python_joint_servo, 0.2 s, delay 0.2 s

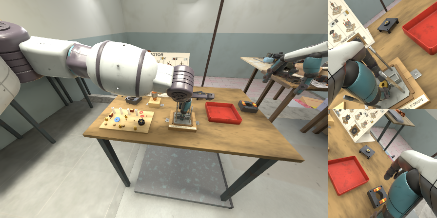R joints -15 104 66 100 105 -65 -6, 724 -450 220, 0 1 -100, 87 49 0, 63, tips 21 1 153, 21 114 155, 9 55 93. L joints 141 28 -105 117 60 -73 89, 698 -58 50, 0 0 -100, -99 13 0, 6, tips 22 -39 153, 24 -75 155, 9 -56 79. Torso joints 276. Base. Head 4 38. Camera 265 6 417, 79 6 -61, 7 -100 0
right.servo_j([-0.265, 1.817, 1.156, 1.753, 1.833, -1.130, -0.098])
right.gripper.move(0.063)
right.move_thumb(0.021, 0.001, 0.153)
right.move_index(0.021, 0.114, 0.155)
right.move_middle(0.009, 0.055, 0.093)
left.servo_j([2.457, 0.494, -1.827, 2.050, 1.046, -1.281, 1.553])
left.gripper.move(0.006)
left.move_thumb(0.022, -0.039, 0.153)
left.move_index(0.024, -0.075, 0.155)
left.move_middle(0.009, -0.056, 0.079)
torso.move(0.276)
base.move(0.000, 0.000, 0.000)
head.move(0.075, 0.661)

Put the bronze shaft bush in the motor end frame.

right.move_middle(0.009, 0.054, 0.092)
left.servo_j([2.454, 0.493, -1.828, 2.049, 1.044, -1.281, 1.552])
left.gripper.move(0.000)
left.move_thumb(0.023, -0.047, 0.151)
left.move_index(0.025, -0.069, 0.153)
